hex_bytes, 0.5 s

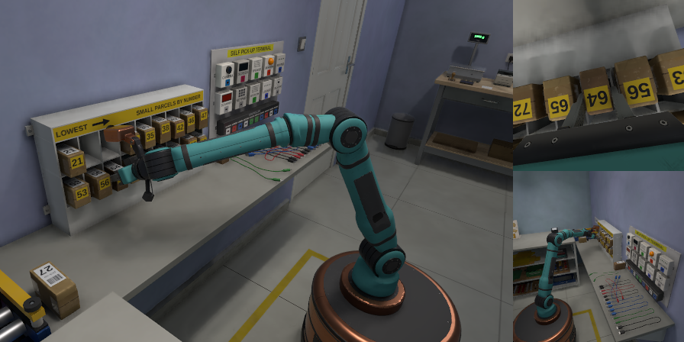R -389 572 1008, -73 49 48, -55 0 -83, 43. Base. Camera 728, 4 46 89, 100 -9 0

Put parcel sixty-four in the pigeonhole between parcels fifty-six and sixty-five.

806802836800800800A4D800800800
